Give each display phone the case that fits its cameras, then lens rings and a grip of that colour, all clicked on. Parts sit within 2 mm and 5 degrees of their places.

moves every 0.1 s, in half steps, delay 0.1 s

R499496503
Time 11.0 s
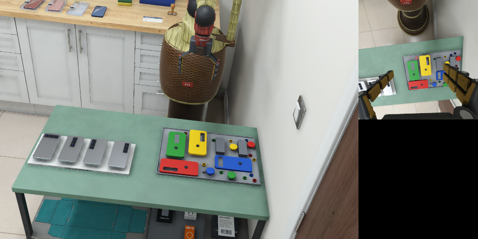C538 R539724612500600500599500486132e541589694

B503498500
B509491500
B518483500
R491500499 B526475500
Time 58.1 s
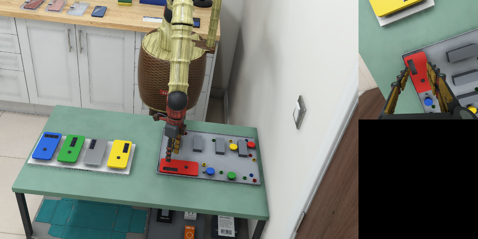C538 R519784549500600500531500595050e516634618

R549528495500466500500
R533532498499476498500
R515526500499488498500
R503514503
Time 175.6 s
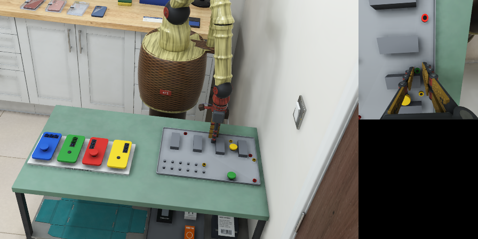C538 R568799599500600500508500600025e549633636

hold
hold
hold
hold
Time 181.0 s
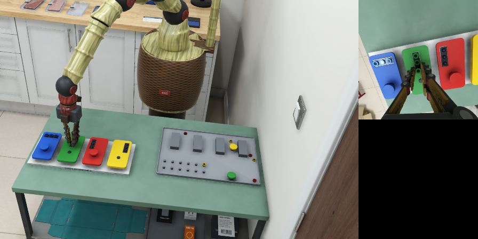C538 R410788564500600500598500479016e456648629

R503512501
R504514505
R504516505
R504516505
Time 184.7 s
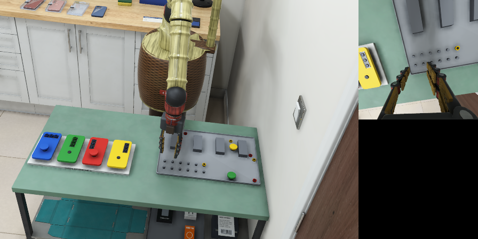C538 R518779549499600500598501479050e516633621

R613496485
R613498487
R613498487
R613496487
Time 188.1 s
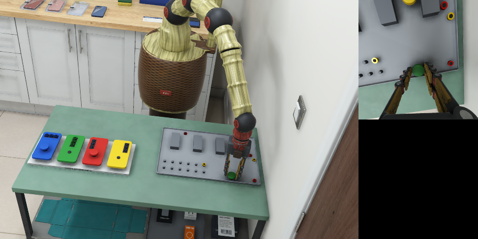C538 R584796539500600500598500479037e552658614

hold
R498478501
R494456502
R482424502
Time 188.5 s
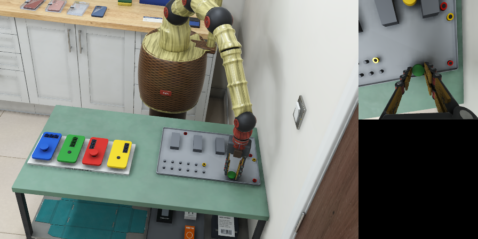C538 R584794539500600500598500479036e552657614

R462410506
R431418508
R402444510
R386474512
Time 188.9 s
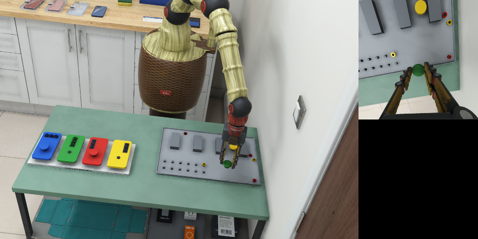C538 R574778540501600499598499479036e546644618

R382490511
R379498510
R380496511
R380496511
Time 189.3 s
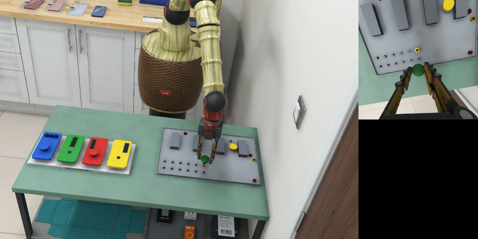C538 R550776542501600500598499479036e533637619

R382494511
R380496511
R382496511
R382498511
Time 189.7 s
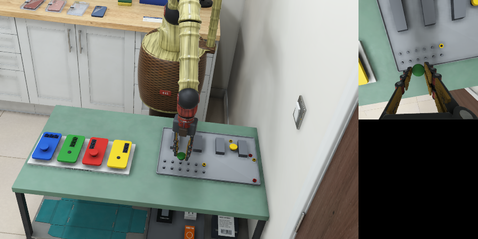C538 R522776544501600500598499479036e517633620

R382498511
R381496509
R380496511
R380496511
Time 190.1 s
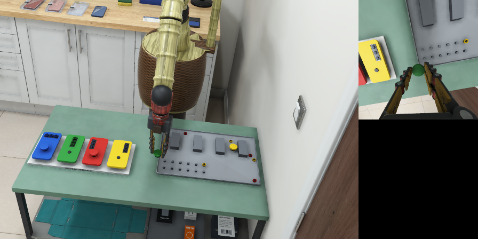C538 R500776546501600500598499479036e507633621

R382496511
R382496511
R382496511
R382496511
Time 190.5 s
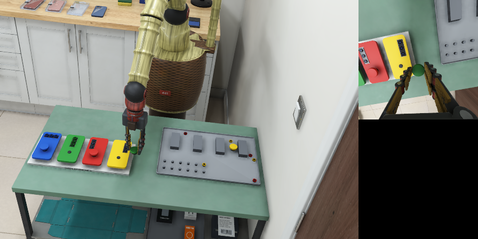C538 R476776548501600500598499479036e494633622

R382498511
R382496511
R382498511
R381496509
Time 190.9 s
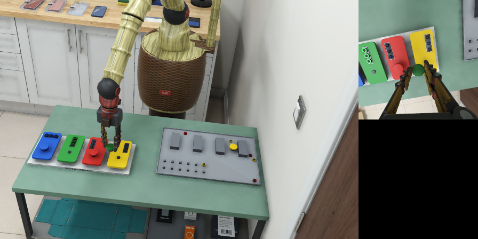C538 R451776550501600500598499479036e480636623

R384498510
R384500510
R386504512
R394516511
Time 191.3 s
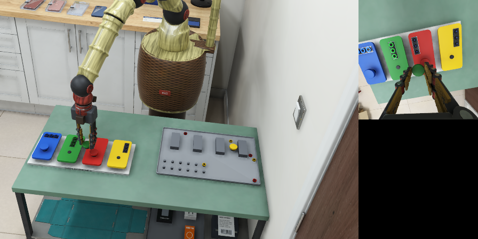C538 R423777552502600500598498479036e464644625

R408526509499500504500
R441532506
R473528502
R497514503
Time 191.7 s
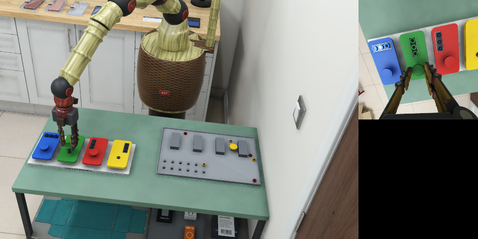C538 R409783553501600500598499479036e457652625

R503502503
hold
hold
hold
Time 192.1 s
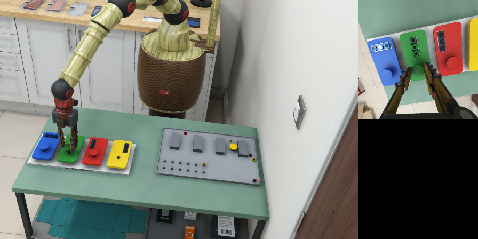C538 R408784553500600500598500479036e456653624

hold
R504496501
R509496501
hold
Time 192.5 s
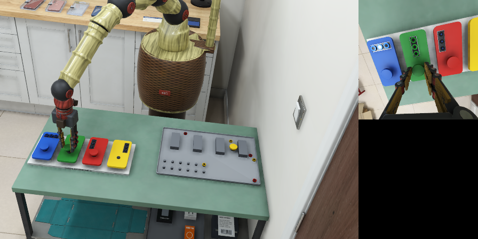C538 R409785553500600500598500479036e456653624

hold
hold
R501502502
R501508502
R503512503
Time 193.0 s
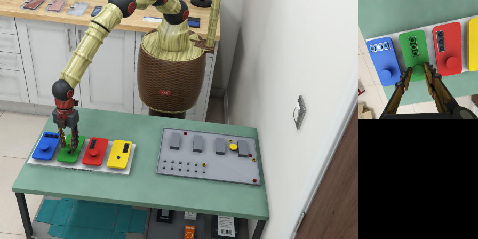C538 R409785553500600500598500479036e456654624

R503512501
R503512503
R504512505
R506518506
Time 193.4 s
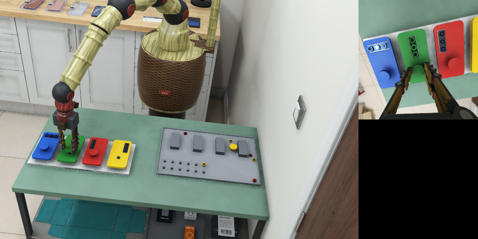C538 R409788553500600500598500479036e456655624

R506524506
hold
R506524506
hold
